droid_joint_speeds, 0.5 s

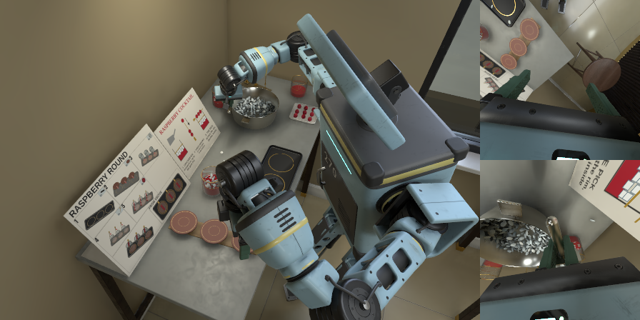R joints 97 95 -97 111 -115 89 -65, 309 -608 985, -5 -39 -92, 100 -10 -1, 15. L joints 114 35 -70 95 104 -115 65, 440 180 1248, 0 0 -100, 1 100 0, 110. Torso joints 500. Base. Camera 542 608 1970, -16 -66 -74, -98 22 1

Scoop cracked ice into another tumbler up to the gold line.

[0.06, -0.01, 0.12, -0.43, 0.59, -0.13, -0.49, 1.00, 0.00, 0.00, 0.00, 0.00, 0.00, 0.00, 0.00, 0.00, 0.000, 0.000, 0.000, 0.000]
